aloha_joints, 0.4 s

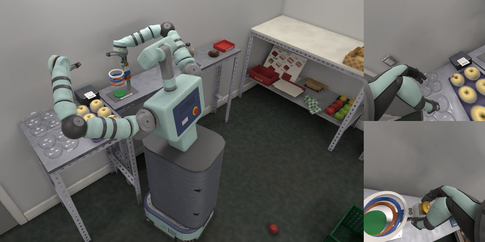R joints 130 54 -105 98 -129 113 -99, 558 -177 1061, 1 0 -100, 58 -81 1, 45, tips 14 14 104, 18 69 105, 5 75 106. L joints -41 121 87 100 133 -92 68, 470 305 1200, 0 -17 -99, -100 0 0, 58, tips 12 -4 104, 18 -75 105, 3 -75 106. Torso joints 196. Base. Camera -575 878 1947, 40 -62 -67, -83 -56 1
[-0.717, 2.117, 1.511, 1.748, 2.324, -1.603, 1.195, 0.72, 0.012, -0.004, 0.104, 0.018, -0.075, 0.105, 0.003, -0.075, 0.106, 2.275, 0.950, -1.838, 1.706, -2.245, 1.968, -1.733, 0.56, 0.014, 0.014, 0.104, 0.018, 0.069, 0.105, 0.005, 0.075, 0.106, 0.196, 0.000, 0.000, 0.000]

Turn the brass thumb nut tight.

[-0.720, 2.121, 1.510, 1.742, 2.323, -1.600, 1.190, 0.72, 0.013, -0.004, 0.104, 0.018, -0.074, 0.105, 0.003, -0.074, 0.105, 2.276, 1.065, -1.869, 1.768, -2.255, 1.937, -1.765, 0.49, 0.013, 0.013, 0.104, 0.017, 0.063, 0.105, 0.003, 0.065, 0.105, 0.196, 0.000, 0.000, 0.000]
